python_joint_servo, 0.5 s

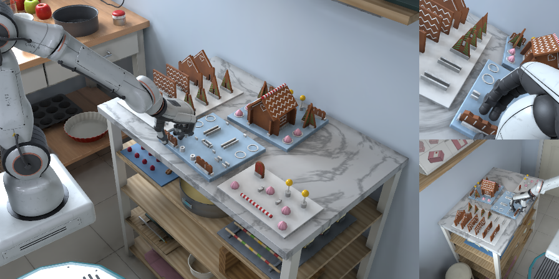R joints 14 -6 139 55 24 -75, 514 -6 47, 2 16 -99, 100 7 3, 32, tips 22 40 176, 34 93 178, 9 94 178, -14 57 89, -31 57 80. Torso joints 466. Base. Camera -168 -1126 1031, 48 64 -61, 81 -59 1
arm.servo_j([0.240, -0.099, 2.433, 0.960, 0.421, -1.303])
arm.gripper.move(0.032)
arm.move_thumb(0.022, 0.040, 0.176)
arm.move_index(0.034, 0.093, 0.178)
arm.move_middle(0.009, 0.094, 0.178)
arm.move_ring(-0.014, 0.057, 0.089)
arm.move_little(-0.031, 0.057, 0.080)
torso.move(0.466)
base.move(0.000, 0.000, 0.000)

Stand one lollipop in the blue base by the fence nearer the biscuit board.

arm.servo_j([0.246, -0.147, 2.411, 0.797, 0.468, -1.160])
arm.gripper.move(0.033)
arm.move_thumb(0.022, 0.039, 0.176)
arm.move_middle(0.009, 0.094, 0.177)
arm.move_ring(-0.014, 0.057, 0.094)
arm.move_little(-0.030, 0.056, 0.084)
